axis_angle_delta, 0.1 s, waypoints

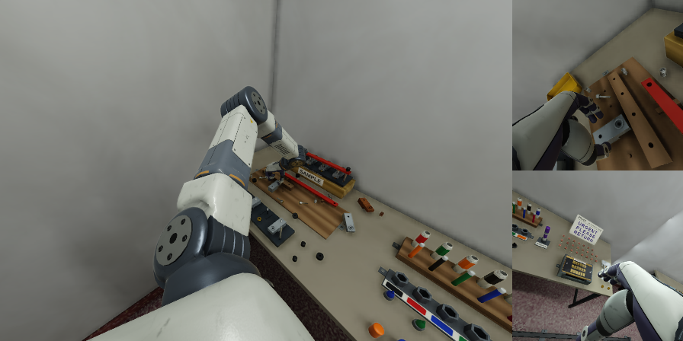R 340 -497 433, 0 0 -100, 100 0 0, 96, tips 15 -12 123, 21 106 124, 4 106 125, -13 107 122, -28 104 102. L 439 660 57, 0 0 -100, 38 -92 0, 41, tips 15 -19 124, 24 -75 126, 6 -74 126, -10 -40 66, -21 -39 60. Base. Head 67 36. Camera 84 80 610, 32 74 -59, 92 -40 0

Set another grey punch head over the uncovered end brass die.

right position: 0.0 0.0 0.0
left position: -0.2 0.1 -0.9; gripper: 4.1; thumb: 0.0 0.0 0.0; index: 0.0 0.0 0.0; middle: 0.0 0.0 0.0; ring: 0.0 0.0 -0.1; little: 0.0 0.0 -0.1
base: 0.0 0.0 0.0
head: -0.7 0.0
